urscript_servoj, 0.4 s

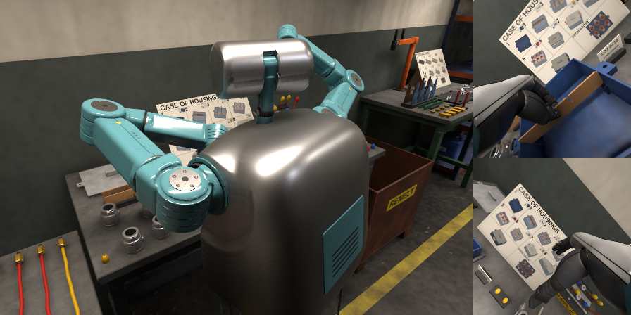R joints 132 79 -76 123 94 -98 44, 404 -344 1165, 0 0 -100, 100 0 0, 96, tips 15 -12 123, 21 106 124, 4 106 125. L joints 115 6 -102 132 57 -91 117, 363 -30 947, 6 0 -100, -98 21 -6, 0, tips 15 -41 124, 21 -53 125, 4 -54 125. Torso joints 248. Base. Camera -292 486 1463, 62 -63 -47, -72 -70 0
servoj([2.3081, 1.3788, -1.3264, 2.1519, 1.6448, -1.7124, 0.7754]) # right
rq_move(0) # right
set_thumb([0.015, -0.012, 0.123]) # right
set_index([0.021, 0.106, 0.124]) # right
set_middle([0.004, 0.106, 0.125]) # right
servoj([2.0059, 0.1033, -1.7787, 2.3080, 1.0033, -1.5840, 2.0448]) # left
rq_move(255) # left
set_thumb([0.015, -0.041, 0.124]) # left
set_index([0.021, -0.053, 0.125]) # left
set_middle([0.004, -0.054, 0.125]) # left
set_torso([0.248])
set_base([0.000, 0.000, 0.0000])

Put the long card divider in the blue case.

servoj([2.3114, 1.3773, -1.3239, 2.1500, 1.6473, -1.7162, 0.7755]) # right
servoj([1.9526, 0.0721, -1.8818, 2.2957, 0.8979, -1.5613, 2.1009]) # left
set_thumb([0.015, -0.054, 0.119]) # left
set_index([0.020, -0.044, 0.121]) # left
set_middle([0.005, -0.048, 0.122]) # left
set_torso([0.247])
